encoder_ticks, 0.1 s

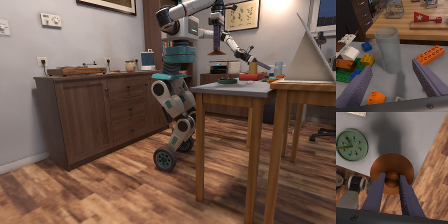R joints 75 67 -56 107 -90 111 -143, 415 -362 949, 0 0 -100, 3 -100 0, 29. L joints 88 48 -124 97 3 -50 -67, 665 307 815, 88 11 -47, 13 -99 0, 86. Torso joints 302. Base. Camera 701 -1481 872, -46 85 -24, 88 47 -3
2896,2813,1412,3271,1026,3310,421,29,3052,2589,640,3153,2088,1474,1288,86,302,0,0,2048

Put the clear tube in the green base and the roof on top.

2943,2806,1366,3259,1035,3298,417,20,3056,2591,640,3156,2090,1474,1285,86,300,0,0,2048
